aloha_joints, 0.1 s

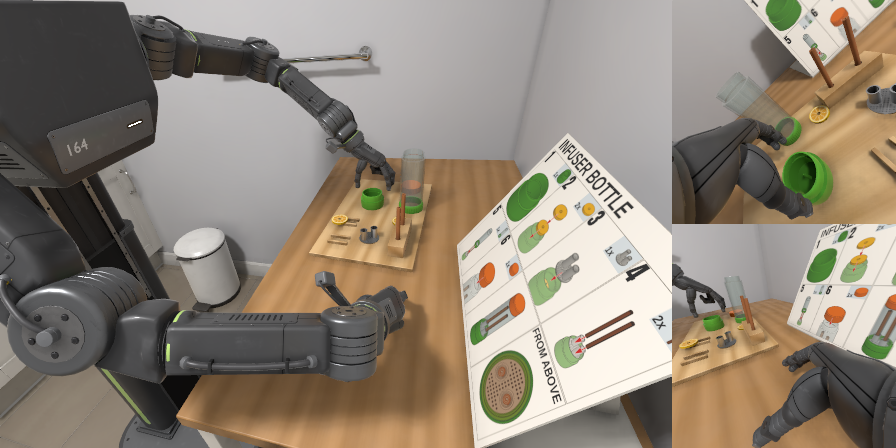R joints 37 12 -31 52 83 -65 -22, 550 -26 36, -43 57 -70, 80 60 0, 81, tips 13 -8 104, 20 86 105, 5 86 105, -8 34 55, -18 33 50. L joints 58 72 -88 102 42 -36 53, 506 362 71, 0 0 -100, -100 3 0, 72, tips 13 3 104, 20 -82 106, 5 -82 105, -8 -34 56, -18 -33 50. Torso joints 784. Base. Camera 621 -419 471, -24 80 -55, 97 23 -8
[1.021, 1.261, -1.539, 1.772, 0.731, -0.629, 0.917, 0.90, 0.013, 0.003, 0.104, 0.020, -0.082, 0.106, 0.005, -0.082, 0.105, -0.008, -0.034, 0.056, -0.018, -0.033, 0.050, 0.651, 0.204, -0.541, 0.906, 1.451, -1.127, -0.393, 1.00, 0.013, -0.008, 0.104, 0.020, 0.086, 0.105, 0.005, 0.086, 0.105, -0.008, 0.034, 0.055, -0.018, 0.033, 0.050, 0.784, 0.000, 0.000, 0.000]

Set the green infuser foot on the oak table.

[0.966, 1.221, -1.541, 1.715, 0.660, -0.584, 0.967, 0.89, 0.013, 0.002, 0.104, 0.020, -0.082, 0.106, 0.005, -0.082, 0.105, -0.008, -0.034, 0.056, -0.018, -0.033, 0.051, 0.650, 0.204, -0.541, 0.907, 1.451, -1.127, -0.393, 1.00, 0.013, -0.008, 0.104, 0.020, 0.086, 0.105, 0.005, 0.086, 0.105, -0.009, 0.034, 0.056, -0.018, 0.033, 0.050, 0.784, 0.000, 0.000, 0.000]
